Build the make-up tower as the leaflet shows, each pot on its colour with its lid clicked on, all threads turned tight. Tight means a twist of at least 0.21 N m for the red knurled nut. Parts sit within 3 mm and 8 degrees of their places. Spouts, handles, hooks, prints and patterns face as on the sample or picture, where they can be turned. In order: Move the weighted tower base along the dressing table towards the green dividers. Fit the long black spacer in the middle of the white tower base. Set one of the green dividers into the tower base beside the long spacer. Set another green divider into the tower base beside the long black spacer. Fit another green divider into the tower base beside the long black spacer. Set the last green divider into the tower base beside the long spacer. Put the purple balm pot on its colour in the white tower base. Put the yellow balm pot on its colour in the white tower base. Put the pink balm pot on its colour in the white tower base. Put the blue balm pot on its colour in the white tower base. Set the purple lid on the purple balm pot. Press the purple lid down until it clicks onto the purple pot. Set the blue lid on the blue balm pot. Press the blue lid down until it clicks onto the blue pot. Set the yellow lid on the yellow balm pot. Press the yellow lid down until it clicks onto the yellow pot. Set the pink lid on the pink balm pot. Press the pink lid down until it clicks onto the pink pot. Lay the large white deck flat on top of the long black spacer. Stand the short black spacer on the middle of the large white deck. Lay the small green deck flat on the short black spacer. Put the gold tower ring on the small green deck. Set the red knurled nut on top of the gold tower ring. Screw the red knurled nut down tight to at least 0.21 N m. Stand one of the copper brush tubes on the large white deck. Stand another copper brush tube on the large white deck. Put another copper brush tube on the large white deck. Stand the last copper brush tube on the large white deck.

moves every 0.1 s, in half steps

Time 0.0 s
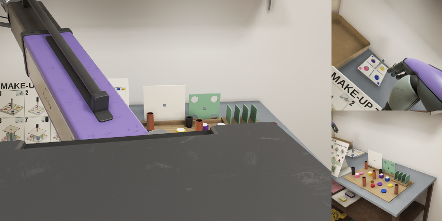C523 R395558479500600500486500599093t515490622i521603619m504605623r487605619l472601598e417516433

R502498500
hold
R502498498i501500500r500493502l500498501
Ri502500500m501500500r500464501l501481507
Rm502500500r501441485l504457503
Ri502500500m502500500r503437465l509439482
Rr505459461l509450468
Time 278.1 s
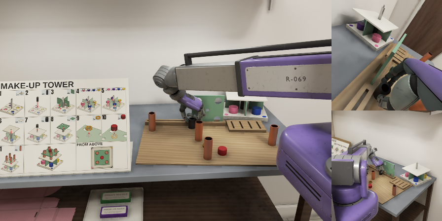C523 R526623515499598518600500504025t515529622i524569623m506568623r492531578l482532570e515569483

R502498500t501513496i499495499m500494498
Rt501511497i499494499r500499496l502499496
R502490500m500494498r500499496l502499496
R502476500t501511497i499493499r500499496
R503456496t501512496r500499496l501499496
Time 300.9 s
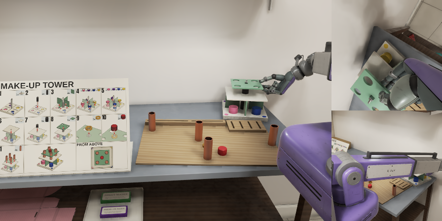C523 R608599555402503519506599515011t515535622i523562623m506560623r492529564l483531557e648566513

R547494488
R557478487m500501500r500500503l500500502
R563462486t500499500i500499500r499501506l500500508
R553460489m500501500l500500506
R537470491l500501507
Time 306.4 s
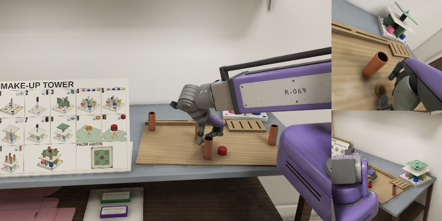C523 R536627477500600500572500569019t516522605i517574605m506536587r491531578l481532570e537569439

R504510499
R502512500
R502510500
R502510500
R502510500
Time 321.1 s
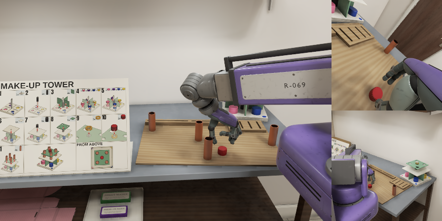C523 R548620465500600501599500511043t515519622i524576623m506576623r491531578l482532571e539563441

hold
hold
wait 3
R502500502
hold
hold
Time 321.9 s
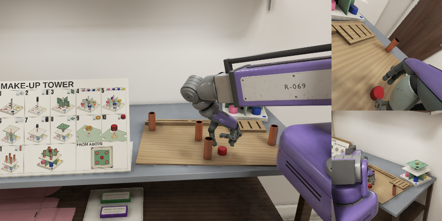C523 R548621465500600500599500511043t515519622i524576623m506576623r491531578l482532571e539564442

hold
R502512500
R502526500t500502500i500498500m500498500
R502530500t500506500i500494500m500495500
R502526500i500494500m500495500
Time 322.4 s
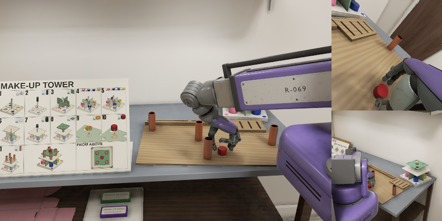C523 R548626465500600500599500511036t515522622i524573623m506573623r491531578l482532571e539568442

R502516500t500505500i500494500m500495500
Rt500505500i500494500m500495500
Rt500505500i500494500m500495500
Rt500505500i500494500m500495500
Rt500500499i500498500m500495500
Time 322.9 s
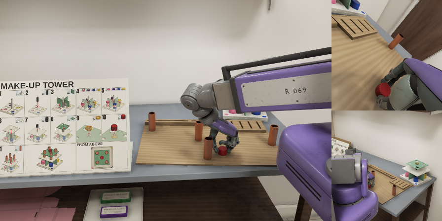C523 R548628465500600500599500511025t515526623i524566623m506566623r491531578l482532571e539569442

Rm500495500
Rt501506498i500496499m500499499
Rt501513497i499493499m500498499r500499497l501500498
Rt501515497i499493499m500498498r500499496l502499496
Rt501513497m500496498r500499496
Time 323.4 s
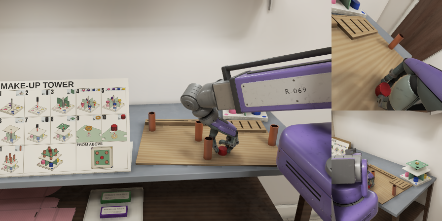C523 R548628465500600500599500511023t515527622i524565623m506566623r491531577l482531569e539569442

Rt501511497i499492498m500495498r500499496l502500496
R502490500r500499496l502499496
R502478500t501512497r500499496
R502458500r500499496l501499496
R502436502500498500500r500499496
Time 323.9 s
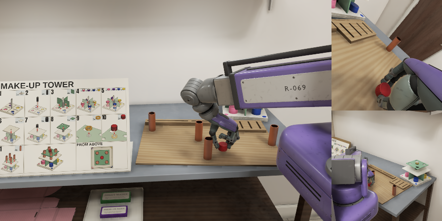C523 R548622465500600500599500511023t515527622i524565623m506565623r492529572l484530562e539566442

R508412513500492500500t502513496r500499496l500500497
R512390527500482500500t502514496i498491499m499494498r500499496l500500498
R516386548500468500500t502515495r500499496
R516394573500456500500i498490498m500493498r500500496l500501498
R520412594500446500500r500500496
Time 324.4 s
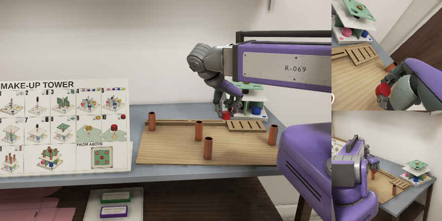C523 R551598474499600500595501531022t515528622i524565623m506565623r492528567l483530559e544545445

R526430608502436500500m500494498
R535446612502430500500
R543460611502428500500r500501497l501500500
R548472607504428499500
R552482604504426499500
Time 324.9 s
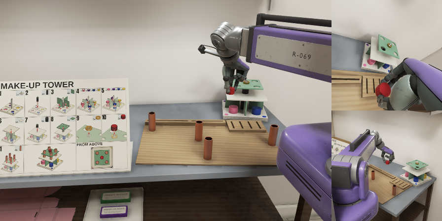C523 R559586501500600498562501578022t515528622i524565623m506565623r492529565l483531557e559535457

R553488600504426499500
R555494596502428502500
R556498591502428502500
R558498589504428501500
R558498587504428501500
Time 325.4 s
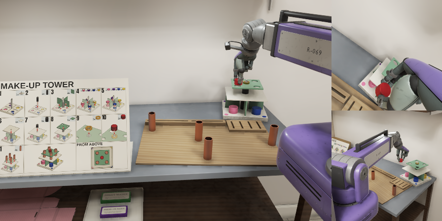C523 R574584527500600499497501600022t515528622i524565623m506565623r492529564l483531556e583534474

R556500586504428501500
R554502586502426500500
R552504588502428500500
R548506589502430502500
R543508585502436502500
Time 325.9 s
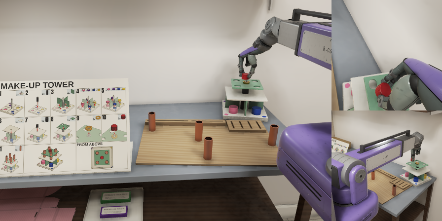C523 R586586549500600500439500579022t515528622i524565623m506565623r492529564l483531556e605535501

R533510568502450502500
R522512546500468502500
R513510521500482500500
R505504507
hold
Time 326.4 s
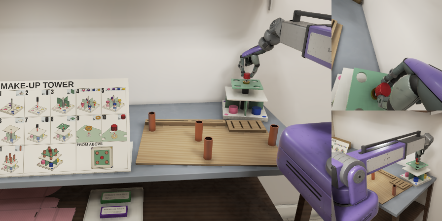C523 R590588558500600500424500565022t515528622i524565623m506565623r492529564l483531556e614538518

hold
hold
hold
hold
R499498496
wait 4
R501498496
R501502496
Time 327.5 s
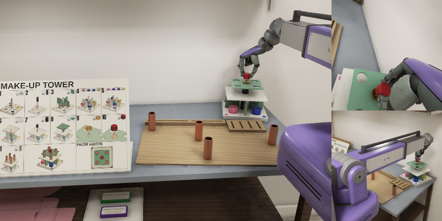C523 R590588558500600500424500565022t515528622i524565623m506565623r492529564l483531556e613538517

R502506498
R502508498
R502510498
R502510498
R502498498
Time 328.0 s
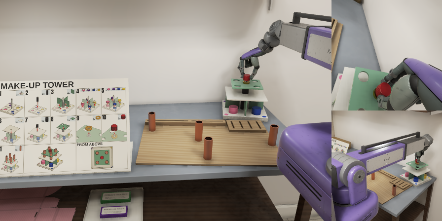C523 R590590557500600500424500565022t515528622i524565623m506565623r492529564l483531556e613539517

hold
R502498500
hold
hold
hold
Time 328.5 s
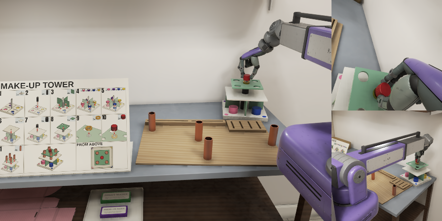C523 R590590557500600500424500565022t515527622i524565623m506565623r492529564l483531556e613539517

R502494498
R502490498
R502490498
Rt502514496i498490498
hold
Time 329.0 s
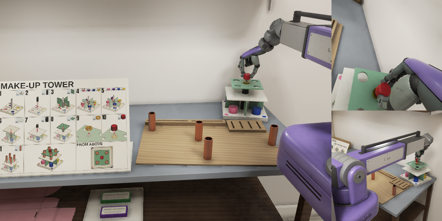C523 R590589557500600500424500565022t515527622i524565623m506565623r492529564l483531556e614538517

hold
R500498500
hold
R500502500
R502506498
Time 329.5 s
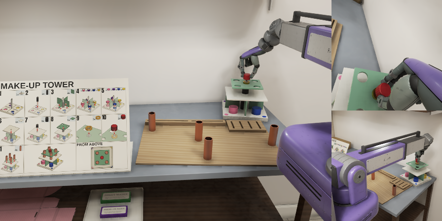C523 R590589558500600500424500565022t515527622i523564623m506564623r492529564l483531556e613538517

R502508498
R502510498
R502510498
R502506498
R502502498
R502498498
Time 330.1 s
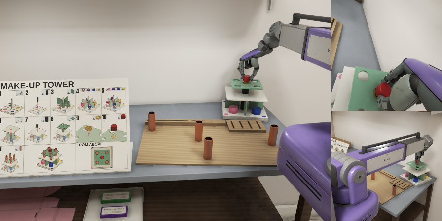C523 R590591558500600500424500565022t515527622i523564623m506565623r492529564l483531556e613540517

hold
hold
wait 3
R502498498500544500500
R502500498500586500500
R501500496502608500500
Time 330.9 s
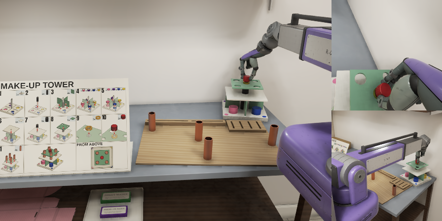C523 R590591558500600499445501584022t514527622i524564623m506565623r492529564l483531556e609540512

R502500498502610500500
R502498498502612500500
R502500498500612498500
R501500496500610498500
R503498496500612498500
